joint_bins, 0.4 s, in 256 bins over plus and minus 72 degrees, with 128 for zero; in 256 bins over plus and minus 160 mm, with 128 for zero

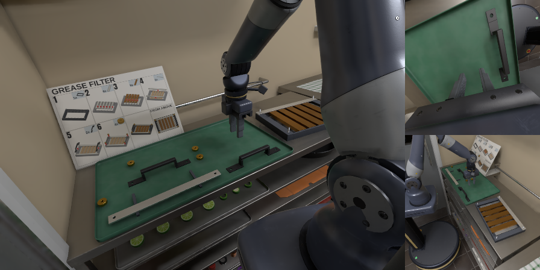R joints -9 34 95 0 51 86, 475 68 77, 0 0 -100, -97 -23 0, 33. Torso joints 532. Base. Camera -65 244 417, 85 -9 -52, -17 -98 -10

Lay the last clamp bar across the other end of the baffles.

105 122 137 127 124 149 77 128 128 128 128
